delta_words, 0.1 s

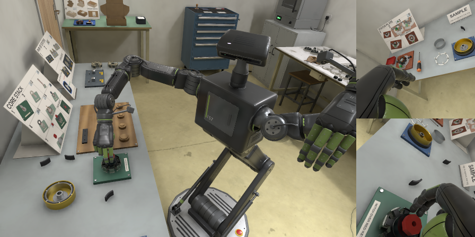R -230 704 736, 0 100 1, 13 1 -99, 41, tips 15 19 124, 23 74 125, 7 75 126, -10 41 66, -21 39 60. L 337 336 409, 0 100 0, 76 0 65, 96, tips 15 12 123, 21 -106 124, 4 -106 125, -13 -107 122, -28 -104 102. Base. Camera 774, 4 56 83, 100 -7 0

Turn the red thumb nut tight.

R down 1 away 1 ccw 22t500500500i500500500m500500500r500500500l500500500 L right 0 B500500500
